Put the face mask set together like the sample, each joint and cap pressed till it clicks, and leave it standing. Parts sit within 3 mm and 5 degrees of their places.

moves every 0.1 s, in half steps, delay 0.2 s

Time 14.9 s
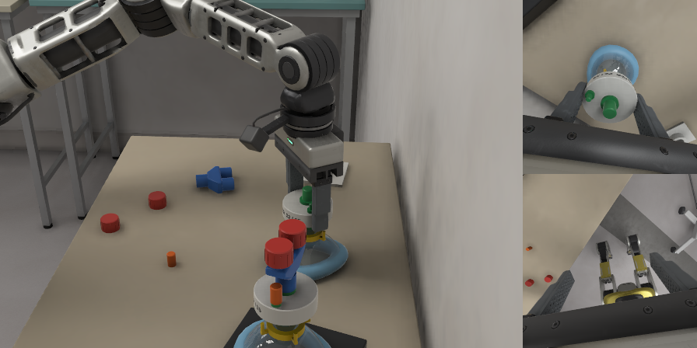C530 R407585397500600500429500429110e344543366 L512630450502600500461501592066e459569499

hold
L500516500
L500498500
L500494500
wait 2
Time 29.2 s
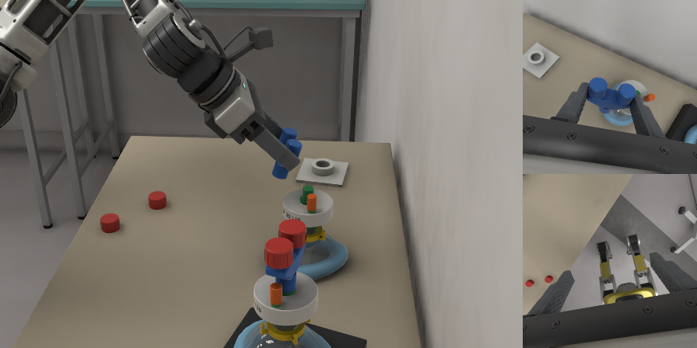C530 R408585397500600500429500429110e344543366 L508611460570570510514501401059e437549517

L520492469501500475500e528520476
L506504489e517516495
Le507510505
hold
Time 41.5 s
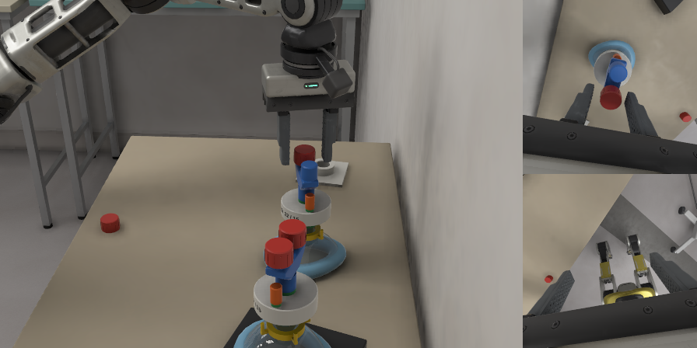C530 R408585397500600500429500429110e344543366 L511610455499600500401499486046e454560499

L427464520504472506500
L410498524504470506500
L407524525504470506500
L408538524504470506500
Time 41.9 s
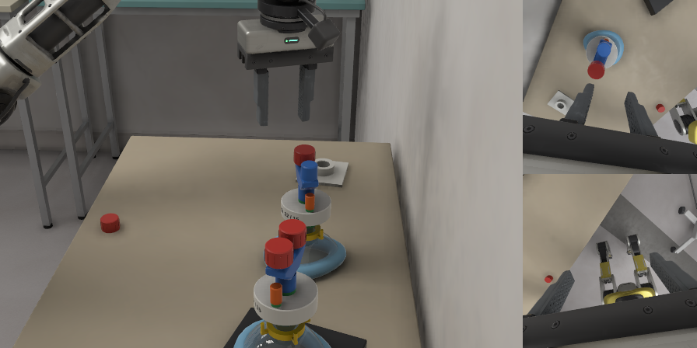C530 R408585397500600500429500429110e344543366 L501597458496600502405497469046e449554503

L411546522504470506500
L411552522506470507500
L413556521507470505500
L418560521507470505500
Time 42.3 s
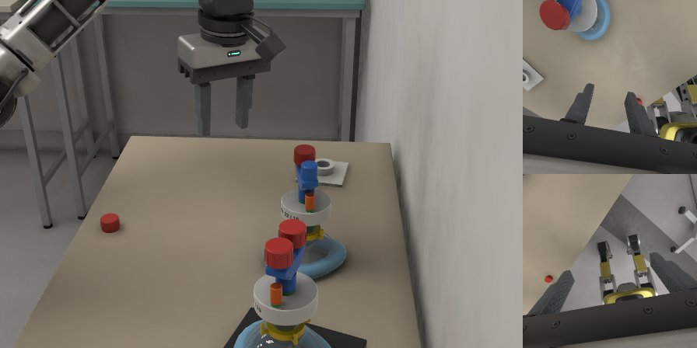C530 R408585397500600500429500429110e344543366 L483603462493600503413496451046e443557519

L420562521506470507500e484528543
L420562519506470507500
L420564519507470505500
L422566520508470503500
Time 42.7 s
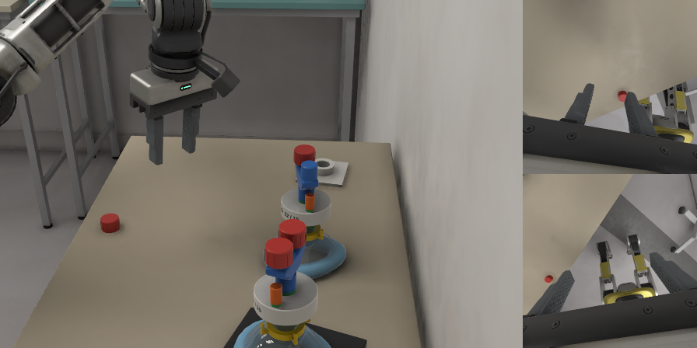C530 R408585397500600500429500429110e344543366 L463617467488599506428496430046e440563530

L427568520507470505500
L434566518507472505500
L450558514506478502500
L469546508504486501500
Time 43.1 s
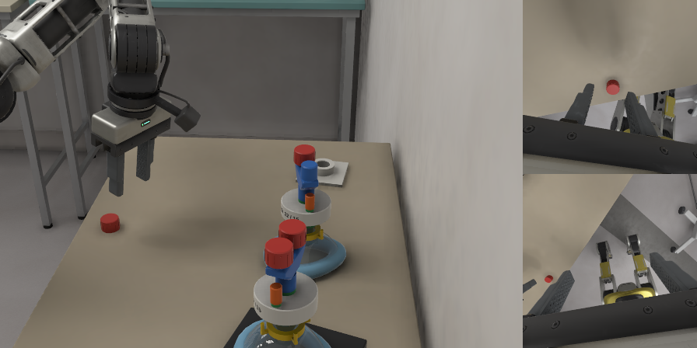C530 R408585397500600500429500429110e344543366 L446632471484598508446498416046e436567536

L486526503
L496508500500498500500
hold
hold
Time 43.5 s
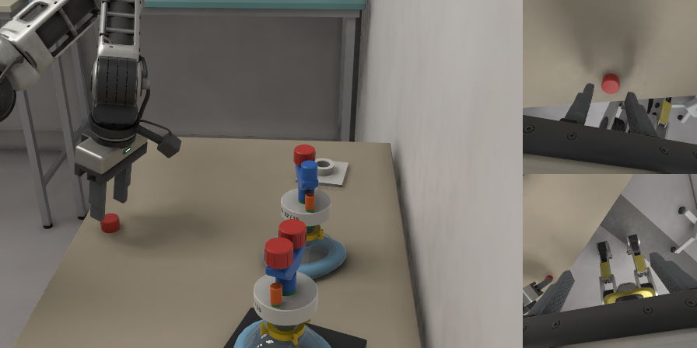C530 R408585397500600500429500429110e344543366 L438642473481598509456500410046e436567536

L500514500
L499530502e509502493
L497536503
L497530503
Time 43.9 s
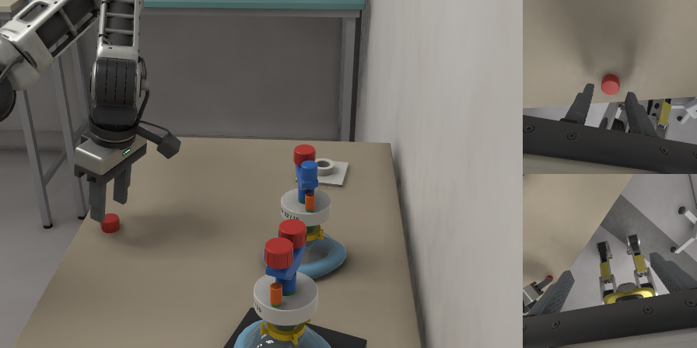C530 R408585397500600500429500429110e344543366 L438643473482598509457500410046e436567536

L497518501
L501506498500500500500
hold
L500500500500500500460
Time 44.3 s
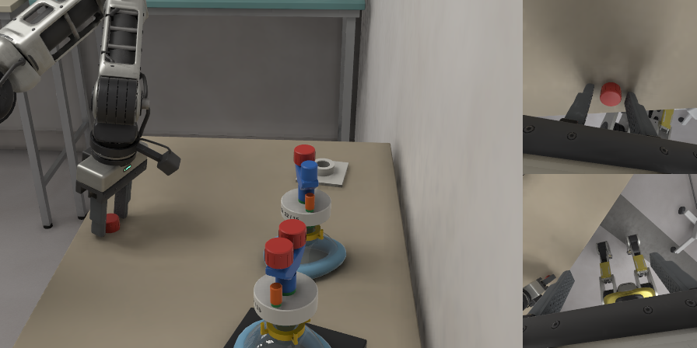C530 R408585397500600500429500429110e344543366 L437649474482598509457500410046e438568535

L500500500500500500460
L500500500500500500466
hold
hold
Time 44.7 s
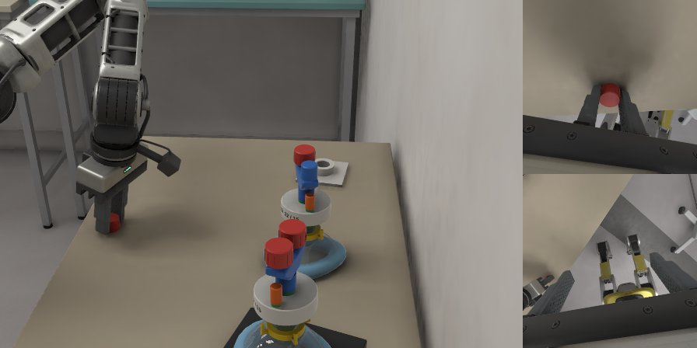C530 R408585397500600500429500429110e344543366 L437649473481598509457500410027e438569535

hold
L512478496501488498500
L528454489501474496500
L550442480500458494500
L569438474501446492500
L579438472500440494500
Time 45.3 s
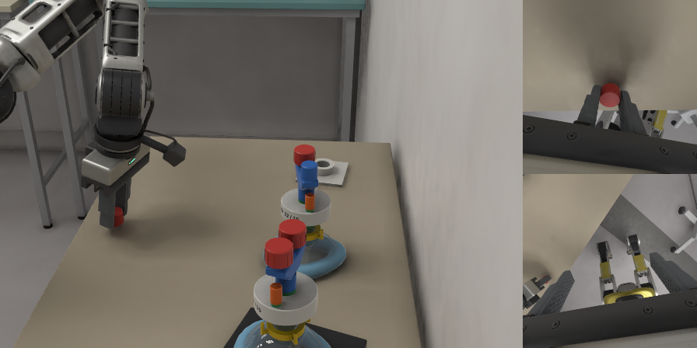C530 R408585397500600500429500429110e344543366 L439646473482598508463501407027e437567535

L580440468500438494500
L580442468498438493500e504464465
L582444469498440495500e504460461
L584444469497440497500
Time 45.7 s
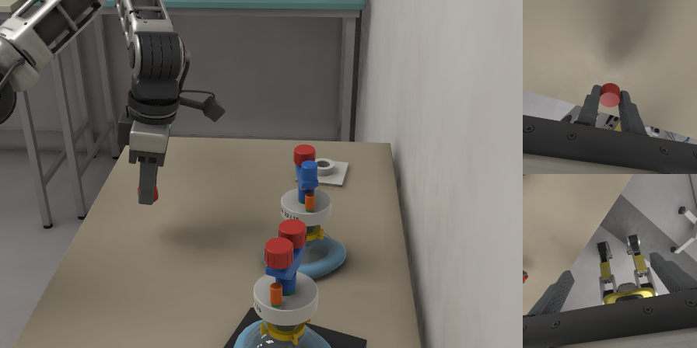C530 R408585397500600500429500429110e344543366 L456631466485599501509502400027e437562531

L584444469497440497500
L585446467497440497500
L585448466496440499500e519484447
L587450466496440500500e528498448
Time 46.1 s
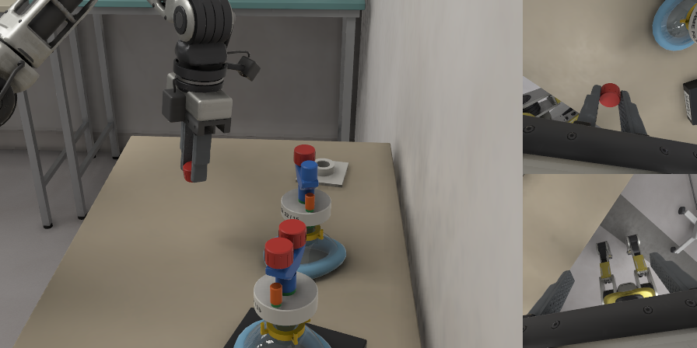C530 R408585397500600500429500429110e344543366 L475618460489599493553500415027e439554521

L589452467496438500500e533510450
L591454468493438502500e539518446
L589462467493442502500e542526443
L577482471495448502500e538530448
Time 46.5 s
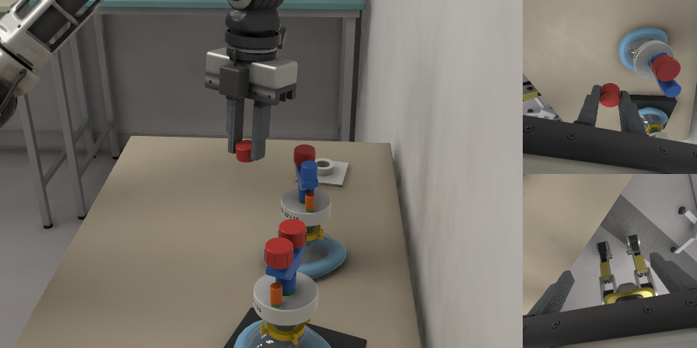C530 R408585397500600500429500429110e344543366 L494607452493599487585499448027e445553509

L561502478495458502500e529526457
L536512490495476502500
L512512496498490499500
hold
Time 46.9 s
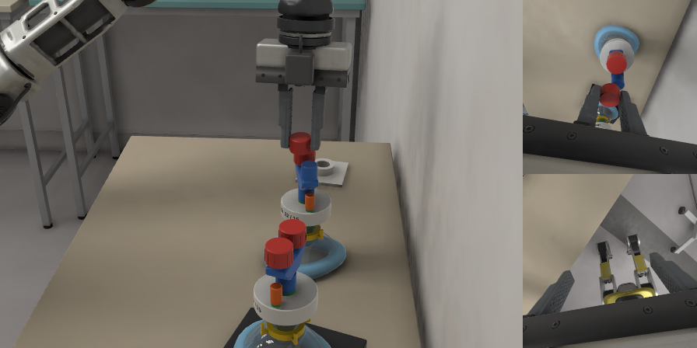C530 R408585397500600500429500429110e344543366 L510603446497598481599500484027e453558498

hold
hold
hold
L499510502
L499518502499500502500
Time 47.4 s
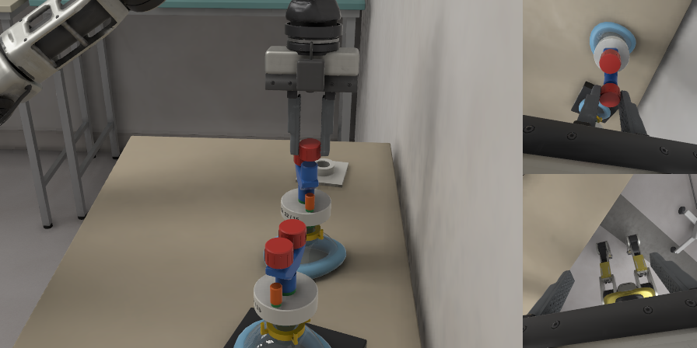C530 R408585397500600500429500429110e344544366 L512604446498598480599500489027e454559498

L502528501
L500534500
L499532502
L499526502
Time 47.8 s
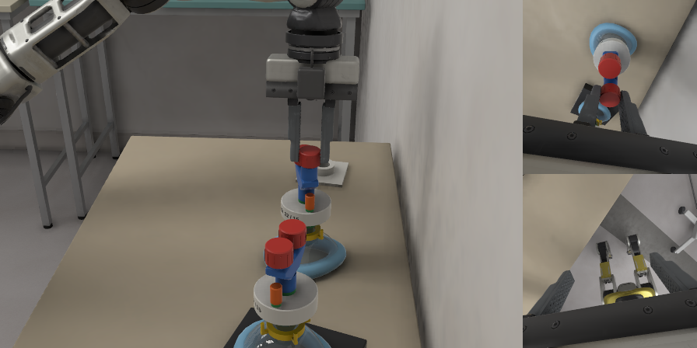C530 R408585397500600500429500429110e344544366 L512608446497598479599500489027e454560498

L501528503
L500534504504500501500
L500536504
hold
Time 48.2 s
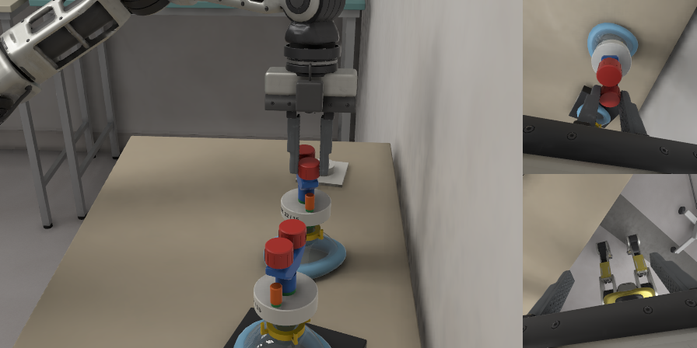C530 R407585397500600500429500429110e344543366 L512611446498598478599499488027e455561500

hold
L502514505
L503498503503498503500
L501494503
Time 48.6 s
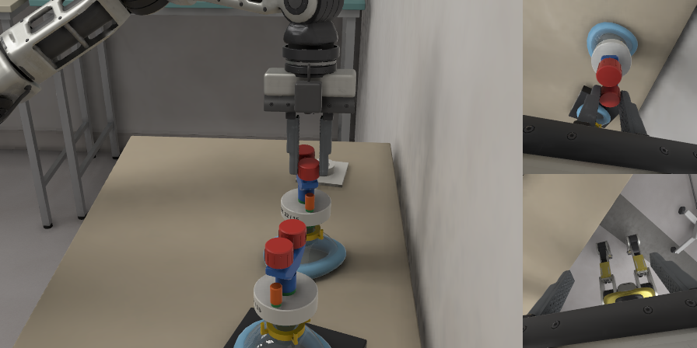C530 R407585397500600500429500429110e344544366 L512611446499598478599498488027e455561500

L500494500500500500500
L498494499
hold
hold
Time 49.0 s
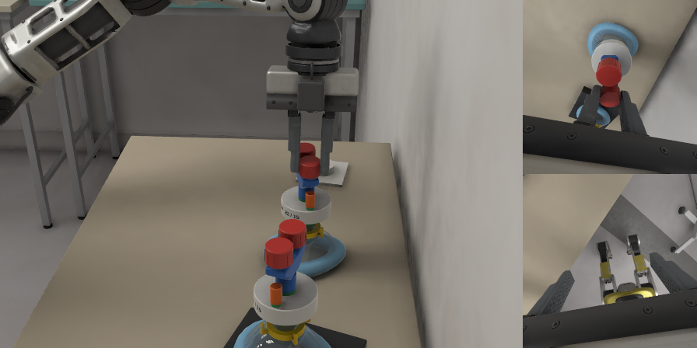C530 R408585397500600500429500429110e344544366 L512611446498598479599500489027e455561499

hold
L500504500
L500506500500500500519
hold
L500502500
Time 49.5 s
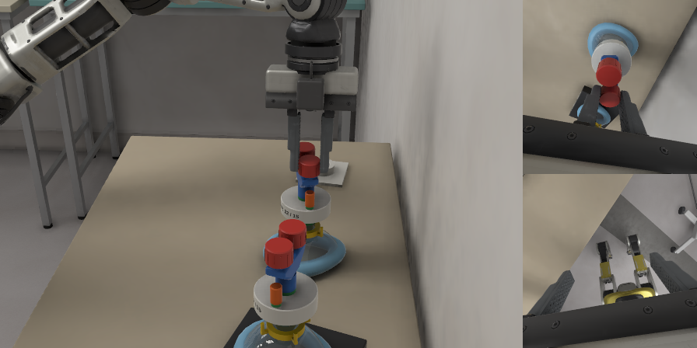C530 R408585397500600500429500429110e344544366 L512611446498598479599500489027e455561500

hold
hold
hold
L497476503502500501500
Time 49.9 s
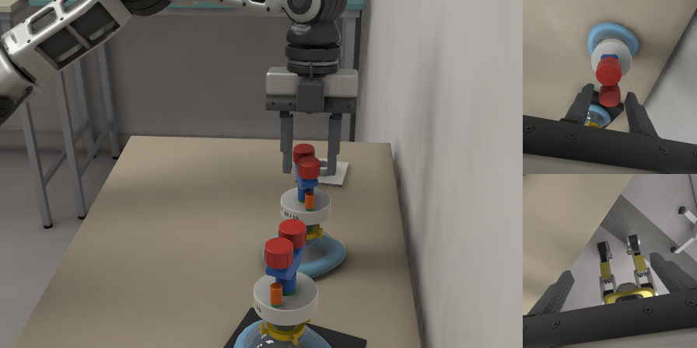C530 R408585397500600500429500429110e344544366 L512611446498598479599500489046e455561500

L487454506504500500500
L456444499510500497500
L424450491516500497516
L405456486520500499500e470464517
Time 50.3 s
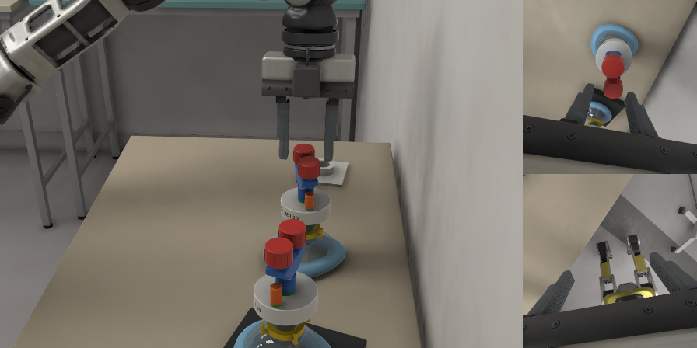C530 R408585397500600500429500429110e344544366 L510605447498598481599500489046e454559499

L401464485520500499520e474470514
L410474484515500499500
L425482485513500499500
L456490492
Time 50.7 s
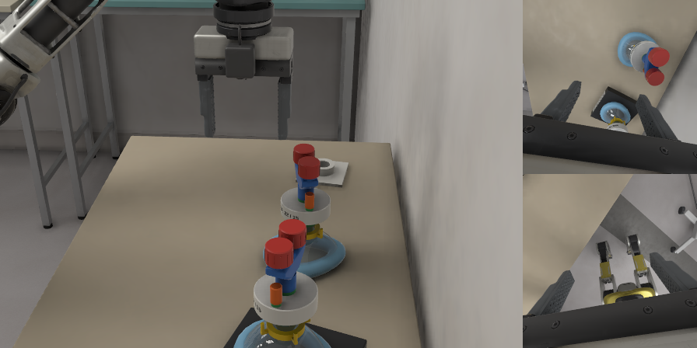C530 R408585397500600500429500429110e344543366 L490596443500600495599499489080e447551503

hold
L500502500
hold
hold
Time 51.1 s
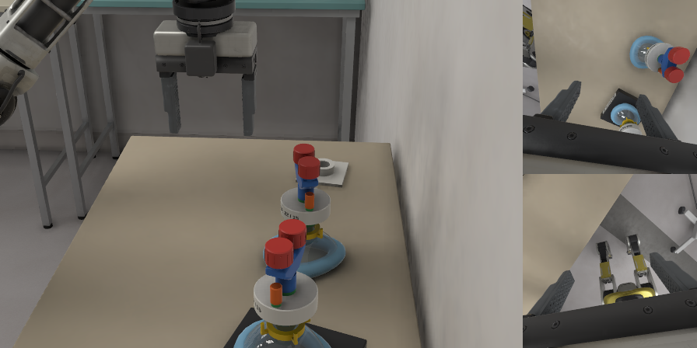C530 R408585397500600500429500429110e344543366 L482594442501600500599499489080e443548503

hold
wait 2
L500500500502500501500
hold
hold
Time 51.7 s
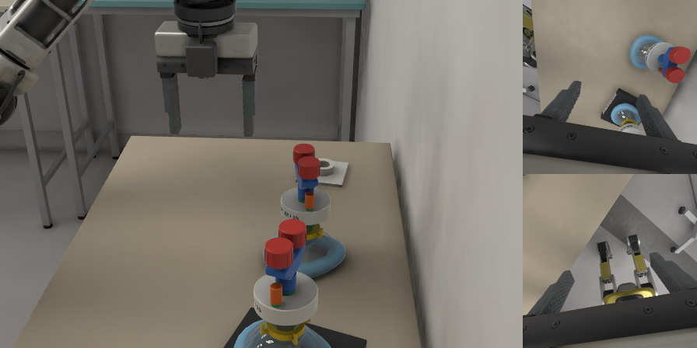C530 R408585397500600500429500429110e344543366 L482594442500600500599500489080e443548503

hold
hold
hold
hold
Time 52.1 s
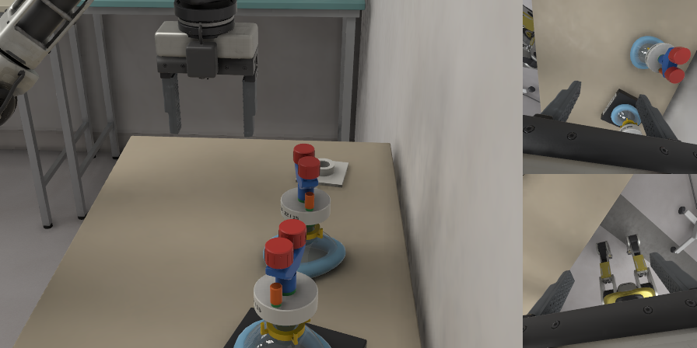C530 R408585397500600500429500429110e344543366 L482594442500600500599500489080e444548502

hold
hold
hold
hold
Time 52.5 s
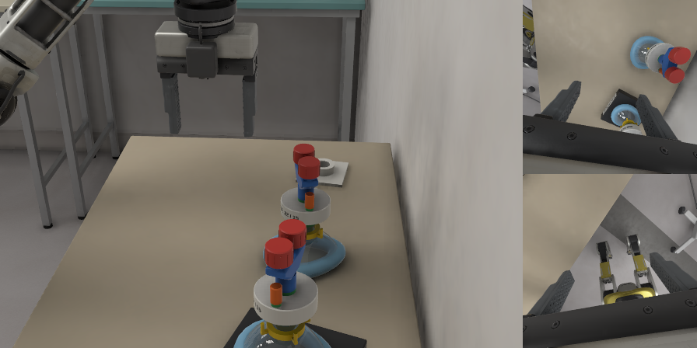C530 R408585397500600500429500429110e344543366 L482594442500600500599500489080e444548502

done
